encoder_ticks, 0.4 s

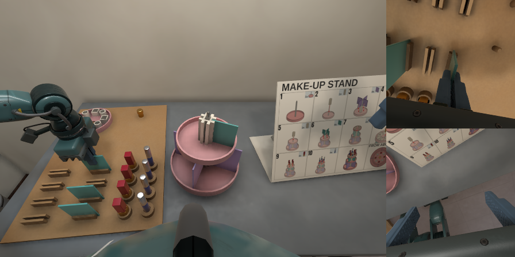R joints 137 80 -102 121 -64 115 -125, 302 -351 319, -1 -1 -100, -16 -99 1, 110. L joints 107 63 -121 114 -90 72 -35, 405 294 76, 1 0 -100, 100 9 1, 3. Torso joints 317. Base. Camera 111 0 497, 71 0 -70, 0 -100 0
3610,2953,887,3422,1324,3360,627,110,3263,2764,666,3349,1022,2865,1647,3,317,0,0,2048

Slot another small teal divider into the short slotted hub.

3610,2953,887,3422,1323,3360,627,110,3354,2753,697,3363,1104,2946,1642,0,317,0,0,2048
